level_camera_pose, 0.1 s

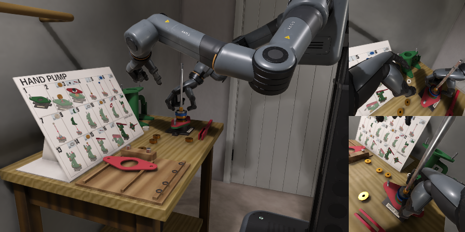R 31 252 1015, 1 95 -32, -100 4 9, 29, tips 17 15 108, 27 77 109, 6 44 75, -13 41 66. L -82 116 915, 42 77 49, 75 0 -66, 37, tips 16 -10 123, 27 -82 125, 6 -44 75, -13 -40 67. Base. Camera 326, 0 26 97, 100 -1 0
R508563504501595468400504509029t500500500i500500500m500500500r500500500 L480529479542577549575500434037t500500500i500500500m500500500r500500500 B500500500

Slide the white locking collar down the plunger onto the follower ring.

R507560507501595468400504509029i499500500m500500499
